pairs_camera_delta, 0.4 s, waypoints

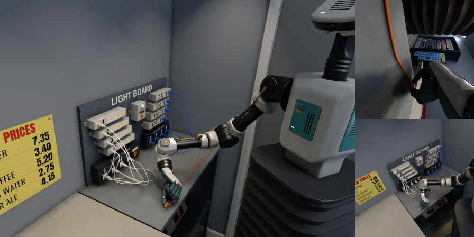R -45 350 962, -35 84 -41, 90 17 -41, 0, tips 13 37 122, 17 58 124, 6 44 66, -10 40 59, -21 40 53. Base. Camera 701, 6 -92 -38

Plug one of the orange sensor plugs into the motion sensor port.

position x=+1 y=-19 z=-8 rotation rx=+0.1 ry=-0.1 rz=+0.1 thumb thumb_x=+5 thumb_y=+6 thumb_z=-2 index index_x=+0 index_y=-7 index_z=-2 middle middle_x=+0 middle_y=+1 middle_z=-4 ring ring_x=-1 ring_y=+2 ring_z=-3 little little_x=+0 little_y=+2 little_z=-2 | base forward=+0 left=+0 turn_left=+0.0
